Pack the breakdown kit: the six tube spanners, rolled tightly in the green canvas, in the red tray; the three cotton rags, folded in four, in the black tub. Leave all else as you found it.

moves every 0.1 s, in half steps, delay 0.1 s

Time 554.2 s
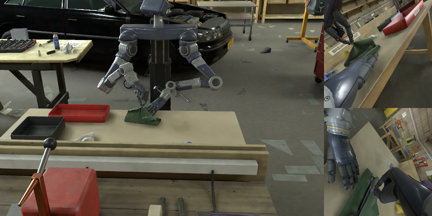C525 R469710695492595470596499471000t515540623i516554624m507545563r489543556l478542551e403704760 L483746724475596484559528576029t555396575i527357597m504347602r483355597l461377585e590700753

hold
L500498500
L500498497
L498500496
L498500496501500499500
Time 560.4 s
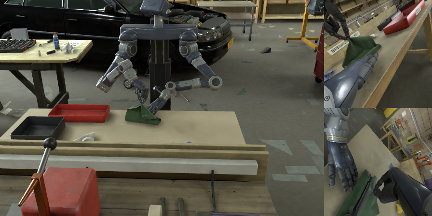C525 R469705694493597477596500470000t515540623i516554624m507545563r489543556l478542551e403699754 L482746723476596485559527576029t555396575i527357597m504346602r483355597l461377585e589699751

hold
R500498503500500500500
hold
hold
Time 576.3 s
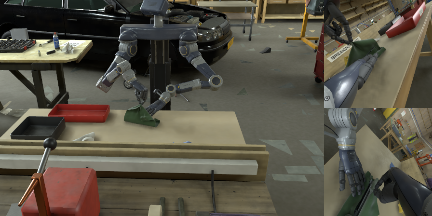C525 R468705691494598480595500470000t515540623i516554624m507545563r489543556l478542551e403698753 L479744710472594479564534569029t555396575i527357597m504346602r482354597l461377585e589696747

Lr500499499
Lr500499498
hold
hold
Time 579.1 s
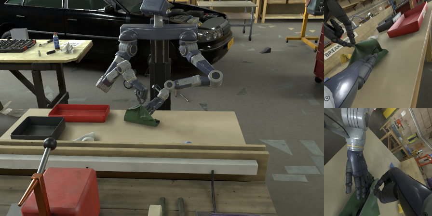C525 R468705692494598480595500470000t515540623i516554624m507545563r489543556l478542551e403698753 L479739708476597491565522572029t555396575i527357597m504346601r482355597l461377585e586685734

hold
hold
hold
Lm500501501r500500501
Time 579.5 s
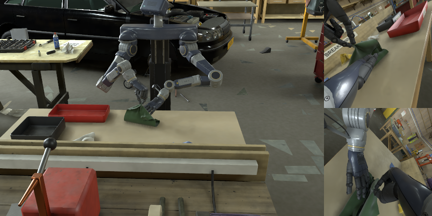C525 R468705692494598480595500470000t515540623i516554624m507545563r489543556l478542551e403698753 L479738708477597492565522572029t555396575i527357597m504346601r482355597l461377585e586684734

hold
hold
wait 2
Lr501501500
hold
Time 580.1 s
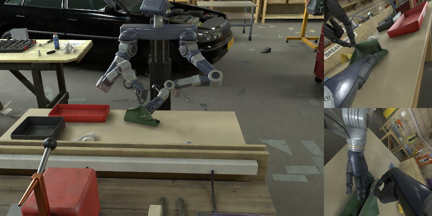C525 R468705692494598480595500470000t515540623i516554624m507545563r489543556l478542551e403698753 L479738708477597492565522572029t555396575i527357597m504347602r482355598l461377585e586684734

L500498503503500500500r501500499
L502494504m500500501r500500499
L502492507501498499500
L503490511501498499500r499500500
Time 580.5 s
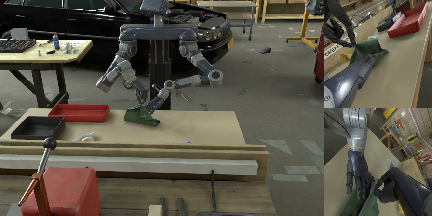C525 R468705692494598480595500470000t515540623i516554624m507545563r489543556l478542551e403698753 L479738708477597493565521573030t555396575i527357597m504346602r483355597l461377585e586683733

L505492515m500499498r500500501
L505496515r500500501
R501498501 L505500518m500498497
L505500518m500499498
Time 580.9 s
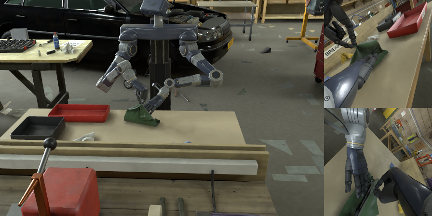C525 R468705692494598480595500470000t515540623i516554624m507545563r489543556l478542551e403698753 L480737711478597493565520573029t555396575i527357597m504348604r482355597l461377585e587684735

L504500517m500498497
L505504515
L505508513m500497497
L503512508
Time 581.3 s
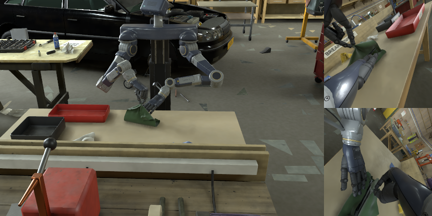C525 R468705692494598480595500470000t515540623i516554624m507545563r489543556l478542551e403698753 L481737714478597493565520573028t555396575i527357597m504349605r482355597l461377585e588686737

L500514506m500497496
L500516503m500498497e499502499
L500512503m500500499
L501508501m500501501
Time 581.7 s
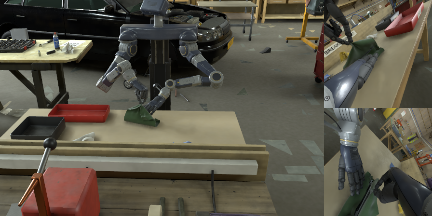C525 R468705692494598480595500470000t515540623i516554624m507545563r489543556l478542551e403698753 L481741715478597493565520573030t555396575i527357597m504345601r482355597l461377585e588687737

R500498503 L501504501
hold
hold
hold
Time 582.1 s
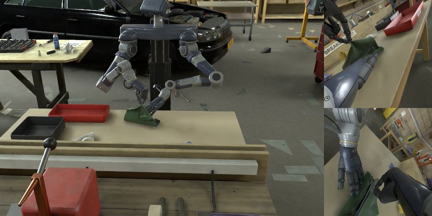C525 R468705692494598480595500470000t515540623i516554624m507545563r489543556l478542551e403698753 L481741715477597493565520573029t555396575i527357597m504346601r482355597l461377585e588687738

hold
Lm500501501
Lr499501501
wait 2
L500500500
L499500499
L498500496m500501502
L498500496
L498500496
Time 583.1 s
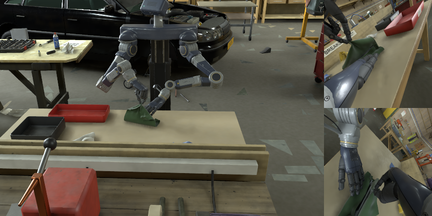C525 R468705692494598480595500470000t515540623i516554624m507545563r489543556l478542551e403698753 L480741714477597493565521573030t555396575i527357597m505346602r482355597l461377585e588687737

L498500496
L497500494r500501501
L497500494m499501500
L500500494m499501500r500501501
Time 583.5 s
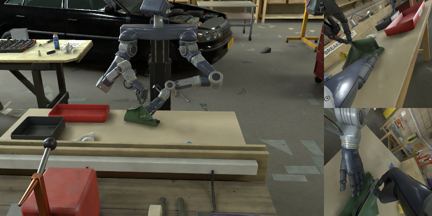C525 R468705692494598480595500470000t515540623i516554624m507545563r489543556l478542551e403698753 L480741713477597493565521573029t555396575i527357597m505347603r482356598l461377585e587687736

R500500500 L500500494m499501499
L500500494m499502499r500499500
R500500500 L498502493m498501499
R499500499499498501500 L498500493m498499495
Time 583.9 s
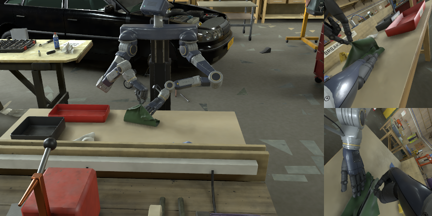C525 R468705691494598480595500470000t515540623i516554624m507545563r489543556l478542551e403698753 L479741711477597492565521573028t555396575i527357597m506348604r482355598l461377585e587686736

L498498496m497498496
R500500500500500500500 L498498496m498500499
R500500500 L498498496m500500502r500500499
R500500500 L498498496m501500502
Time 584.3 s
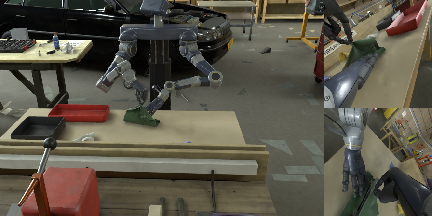C525 R468706691494598480596500471000t515540623i516554624m507545563r489543556l478542551e403698753 L479741710477597493565520573029t555396575i527357597m503347600r483355598l461377585e586686735

R499500499 L498498496m501501503r500500498
R499500499 L498498496m501501501r499500499
R500500497 L497498494m501501502r499500498
R500500497 L497498494r498496493
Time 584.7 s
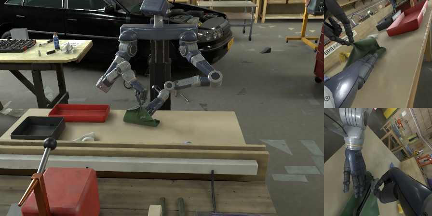C525 R467706690494598480596500471000t515540623i516554624m507545563r489543556l478542551e403698753 L479740709477597493565521573029t555396575i527357597m504348603r483358601l461377585e586685734

R499500499 L498498496r498495491
R499500499 L498498496m500498498r498495490
R499502499 L498496496r498497492
R499502499 L498496496m500498497r499499498
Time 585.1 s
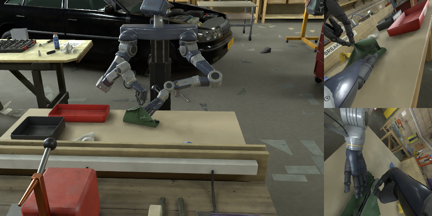C525 R467706689494598480596500471000t515540623i516554624m507545563r489543556l478542551e403698752 L478740707477597493565520573029t555396575i527357597m505348603r482354594l461377585e585684733

R499500499 L500498494r500501503
R500500497 L498498493m499498498r501502505
R500502497 L497498494r501502504
R500502497 L498498496r501503504
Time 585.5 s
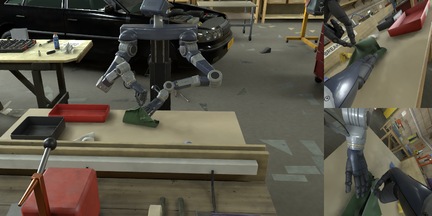C525 R467707688494598480596500471000t515540623i516554624m507545563r489543556l478542551e403698752 L478739706477597493565521573030t555396575i527357597m505345601r482354595l461377585e585684732

R499500499 L498498496r500502503
R499500499 L498500496m499500500r500502503
R499500499 L498500496
R500502497 L498498496
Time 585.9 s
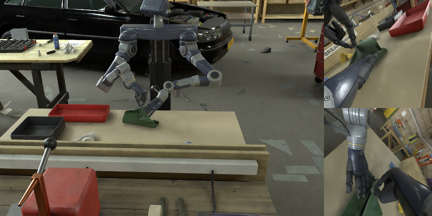C525 R467707687494598480596500471000t515540623i516554624m507545563r489543556l478542551e403698752 L477739705477597493565521573030t555396575i527357597m505345601r483355597l461377585e584683732

R500502497 L498498496m499501500r499501502
L498500496
R500498500 Lm499501500
Lm499501501r499499499
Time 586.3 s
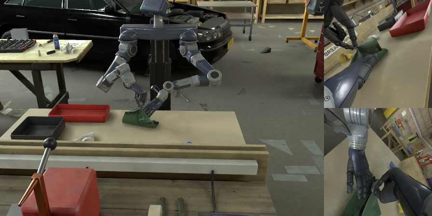C525 R466708687494598480596500471000t515540623i516554624m507545563r489543556l478542551e403698752 L477739703477597493565521573030t555396575i527357597m504346601r483355598l461377585e584683731

Lr499499498
Lm500500501
Lr499498498
Lr499499498
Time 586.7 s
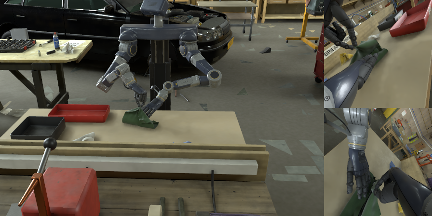C525 R466708686494598480596500471000t515540623i516554624m507545563r489543556l478542551e403698752 L477739703477597493565521573030t555396575i527357597m504346601r483356599l461377585e584683731

Lm500501501
Lr499498497
Lr499498496
Lr498497495
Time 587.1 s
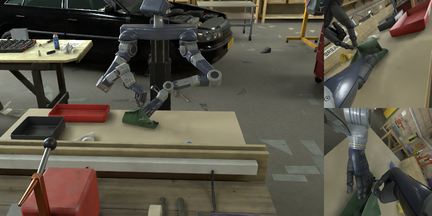C525 R466708687494598480596500471000t515540623i516554624m507545563r489543556l478542551e403698752 L477739703477597493565521573029t555396575i527357597m504347602r483356599l461377585e584683731

Lr498497494
Lm501500500r498497493
Lr499496493
Lr499496492
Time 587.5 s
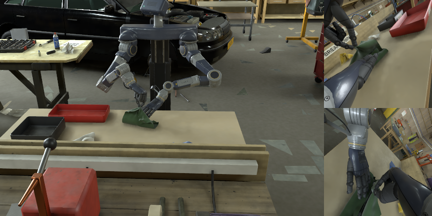C525 R466708686494598480596500471000t515540623i516554624m507545563r489543556l478542551e403698752 L477739703477597493565521573029t555396575i527357597m505347602r481354596l461377585e584683731

Lr501500500
Lm499501501r501503505
hold
hold
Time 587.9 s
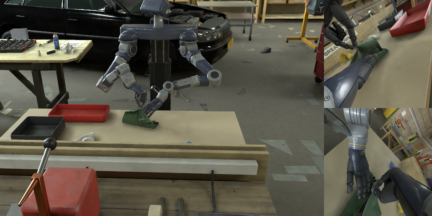C525 R466708686494598480596500471000t515540623i516554624m507545563r489543556l478542551e403698752 L477739703477597493565521573029t555396575i527357597m505347602r482354595l461377585e584683731

hold
Lr500501501
Lm499500500
Lr501501501
Lm498500500r501500501
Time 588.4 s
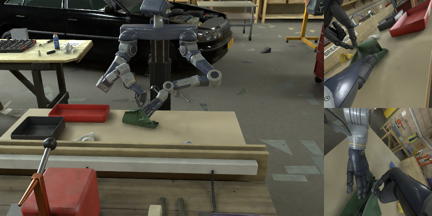C525 R466708686494598480596500471000t515540623i516554624m507545563r489543556l478542551e403698752 L477739703477597493565521573029t555396575i527357597m505347602r482355597l461377585e584683731

hold
Lr500500501
hold
L500500500
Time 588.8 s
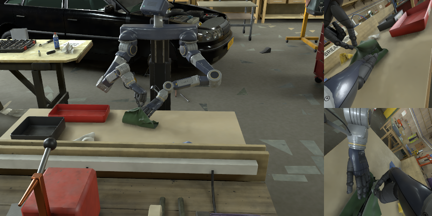C525 R466708687494598480596500471000t515540623i516554624m507545563r489543556l478542551e403698752 L477739704477597493565521573029t555396575i527357597m504347602r483355598l461377585e584683731

Lr499501500
R500500500 L500500497
R499500499 L500500494r499500499
R499500499 L500502494e497490492
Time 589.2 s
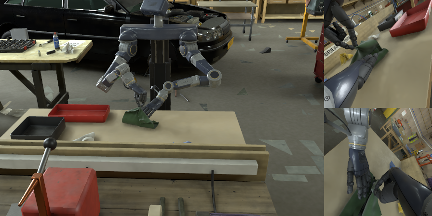C525 R466708686494598480596500471000t515540623i516554624m507545563r489543556l478542551e403698752 L477739703477597493565521573029t555396575i527357597m504347602r483355597l461377585e584682731

R499500499 L498502496e498488490
R500500497 L498502496
R500500497 L498502496r499500500
R499498499 L498502496
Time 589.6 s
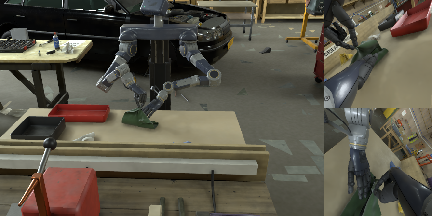C525 R466708685494598480596500471000t515540623i516554624m507545563r489543556l478542551e403698752 L477739701477597492565521573029t555396575i527357597m504346601r483355597l461377585e583681730

R499500499 L498500496
R499500499 L498500496503502500500
R500500497 L498500493m500501501r499501501
R500498497500502500500 L497502494
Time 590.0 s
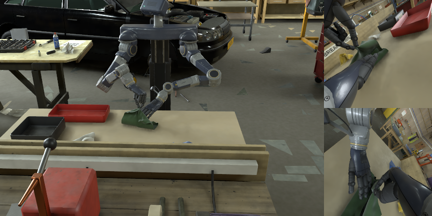C525 R466709684494598480596500471000t515540623i516554624m507545563r489543556l478542551e404697752 L476739700477597493566521573029t555396575i527357597m504346601r482355597l461377585e583680729

R500500497 L498502496
R499500499500500500500 L498500496m499501502
R499500499 L498500496
R499498499 L498502496r499501501
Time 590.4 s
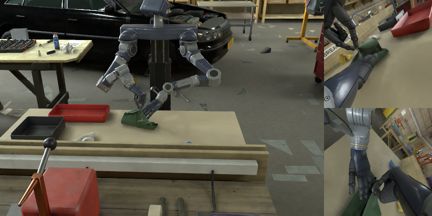C525 R465709683494598480595500470000t515540623i516554624m507545563r489543556l478542551e404697751 L476739699477597493566521573029t555396575i527357597m504346602r482355597l461377585e582680728

R499498499
L500500500m499501501
L500500500r499500502
R501498501
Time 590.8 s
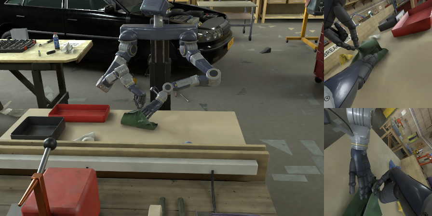C525 R465709683494598480595500470000t515540623i516554624m507545563r489543556l478542551e404697751 L476739698477597493566521573029t555396575i527357597m504347602r482355597l461377585e582680728

hold
Lr500501501
hold
Lm499501500
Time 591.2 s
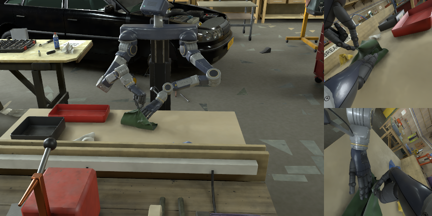C525 R465709683494598480595500470000t515540623i516554624m507545563r489543556l478542551e404697751 L476739698477597493566521573029t555396575i527357597m504347602r482355598l461377585e582680728

hold
hold
hold
hold
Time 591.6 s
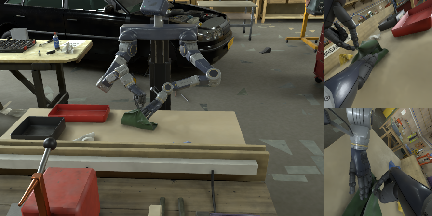C525 R465709683494598480595500470000t515540623i516554624m507545563r489543556l478542551e404697751 L476739698477597493565521573029t555396575i527357597m504347602r482355598l461377585e582680728

hold
R500498503500502500500 L502496504r499500500
R502498504499504501500 L504492504501498499500m499500501
R502500504496504502500 L509490508
R503500506496504502500 L512488511m500499500r501500500
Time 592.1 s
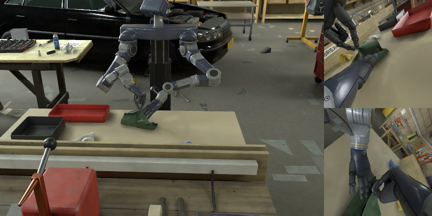C525 R465709683493598479595500468000t515540623i516554624m507545563r489543556l478542551e404698752 L476738699477597493565520573029t555396575i527357597m504347602r482355598l461377585e583679728

R503500508497502500500 L515490514499500499500r501500500
R502500507497500500500 L516494512m501500500
R500500506496500502500 L518496513m501499498
R503502506496500502500 L518498513
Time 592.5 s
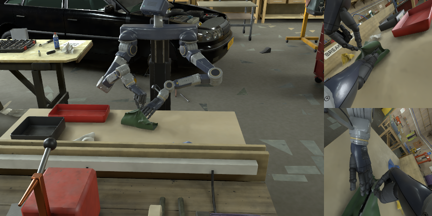C525 R465709684492597477594500467000t515540623i516554624m507545563r489543556l478542551e404699753 L479736701478597493565520573029t555396575i527357597m504347602r483355598l461377585e586679730

R503502506496500502500 L518498513m500501500
R502502507 L516496512m500501501
R502502510496500502500 L516496512
R503504508496500502500 L519498512
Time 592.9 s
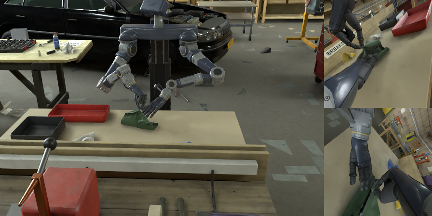C525 R466710685491596475594500467000t515540623i516554624m507545563r489543556l478542551e404700755 L483736703478597493565520573029t555396575i527357597m505347602r483355598l461377585e590678733

R503504508496500502500 L519500512
R505504510494500503500 L517500511e514490508
R503504511493500502500 L519500509
R502506510494500500500 L519500509
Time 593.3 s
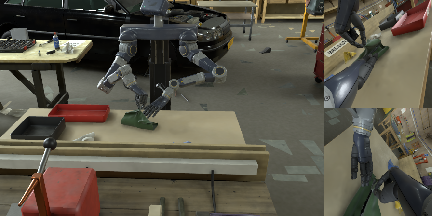C525 R467711686489595471594500467000t515540623i516554624m507545563r489543556l478542551e404702757 L487736705478597493565520573029t555396575i527357597m505347602r483355598l461377585e594677736

R503506508496500502500 L517500511
R503506508496500502500 L517500511
R502504510494500503500 L519500509
R503504511494500503500 L519500509
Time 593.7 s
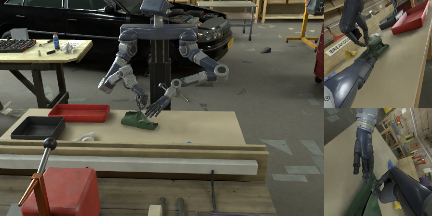C525 R467713688489594467594500467000t515540623i516554624m507545563r489543556l478542551e405704760 L491736707478597493565520573029t555396575i527357597m505347602r483355598l461377585e597676739

R505506510496500502500 L519500509
R503506508494500500500e498506511 L519500509
R503508511493500502500 L520498508
R502512513494500503500 L520496505
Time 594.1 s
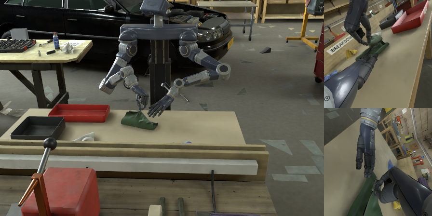C525 R468714689487592463594500467000t515540623i516554624m507545563r489543556l478542551e405706763 L495736709478597493565520573029t555396575i527357597m505347602r483355598l461377585e601675742

R505514513496500502500 L520496505
R505516513496500502500 L520496502
R503516511494500503500 L520496502
R503514511493500502500 L519494504
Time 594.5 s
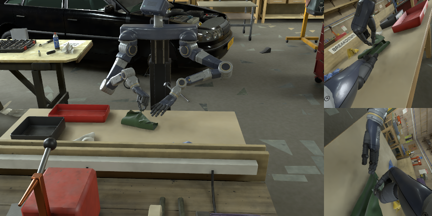C525 R468717691486591460594500467000t515540623i516554624m507545563r489543556l478542551e407709768 L500735709478597493565520573029t555396575i527357597m505347602r483355598l461377585e604672745

R503514511493500502500 L519494504
R502516513494500503500 L518496501
R503518511496500502500 L514496499
R503518508496500502500 L511494500
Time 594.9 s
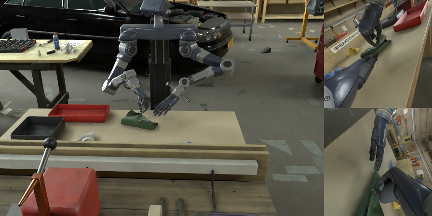C525 R469721693484588456594500467000t515540623i516554624m507545563r489543556l478542551e410713774 L504735709478597493565520573029t555396575i527357597m505347602r483355598l461377585e607669747

R502518510496500502500 L510494498
R502518510496500502500 L510494498
R502518507496500502500 L508494500
R502516507 L507494498
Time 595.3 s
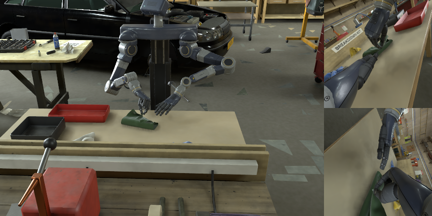C525 R470725694483587453594500467000t515540623i516554624m507545563r489543556l478542551e413716779 L506733708478597493565520573029t555396575i527357597m505347602r483355598l461377585e609666748

R500512506497500500500 L504494498
R502508504 L503496500
R500502503 L501498501
hold
